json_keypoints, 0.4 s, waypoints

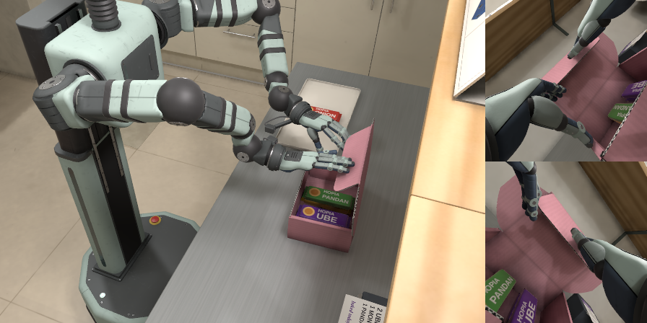R 619 -22 952, 69 5 -73, 72 5 69, 26, tips 47 87 62, 22 120 82, 4 131 83, -14 121 82. L 604 96 943, 64 -29 -71, -66 28 -70, 81, tips 13 9 102, 18 -89 104, 3 -89 105, -11 -91 103. Base. Camera 752 -837 1779, -28 67 -69, 92 38 -1
{"right": {"points": [536.6, -28.0, 1039.6, 602.2, -22.8, 936.6, 635.5, -20.6, 968.2], "thumb": [46.8, 87.2, 62.2], "index": [22.0, 120.1, 82.2], "middle": [3.5, 131.5, 82.7], "ring": [-14.4, 121.0, 82.4]}, "left": {"points": [527.1, 130.6, 1028.6, 571.2, 110.3, 907.8, 637.1, 82.3, 978.5], "thumb": [13.5, 8.5, 102.4], "index": [17.6, -88.7, 104.4], "middle": [3.2, -89.2, 105.5], "ring": [-10.9, -90.5, 102.5]}, "base": [0.0, 0.0, 0.000]}

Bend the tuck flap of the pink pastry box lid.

{"right": {"points": [544.9, -27.8, 1035.5, 606.5, -22.8, 930.5, 638.8, -20.7, 958.2], "thumb": [46.0, 87.3, 62.4], "index": [23.2, 119.3, 80.0], "middle": [3.2, 125.8, 89.3], "ring": [-14.8, 119.0, 84.7]}, "left": {"points": [527.4, 130.4, 1022.8, 571.4, 110.3, 902.0, 637.3, 82.2, 972.5], "thumb": [15.2, 13.6, 100.2], "middle": [3.3, -89.4, 105.5], "ring": [-10.8, -90.0, 102.4]}}
